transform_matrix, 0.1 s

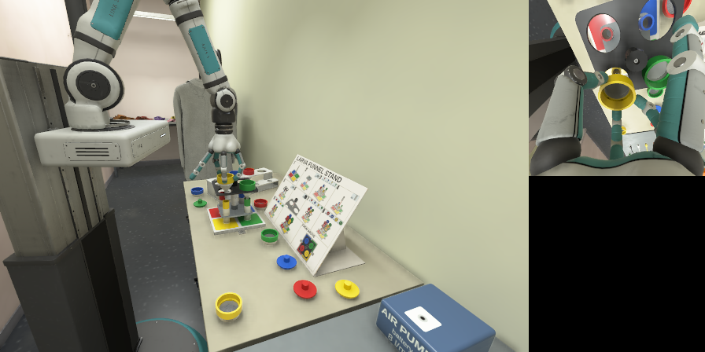R 364 130 196, 0 0 -100, 61 -79 0, 56, tips 0 -34 147, 102 -33 138, 21 30 146, -22 30 147, -107 -35 135. Base. Camera 442 -684 473, 7 94 -32, 100 -7 2
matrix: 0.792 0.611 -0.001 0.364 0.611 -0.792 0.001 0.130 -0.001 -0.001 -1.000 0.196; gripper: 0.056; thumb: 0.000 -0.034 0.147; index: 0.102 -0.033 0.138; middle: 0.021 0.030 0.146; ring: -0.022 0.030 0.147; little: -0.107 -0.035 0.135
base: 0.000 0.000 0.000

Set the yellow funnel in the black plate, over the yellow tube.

matrix: 0.792 0.611 -0.002 0.364 0.611 -0.792 0.000 0.130 -0.001 -0.001 -1.000 0.193; gripper: 0.041; thumb: 0.000 -0.032 0.146; middle: 0.018 0.027 0.145; ring: -0.020 0.028 0.146
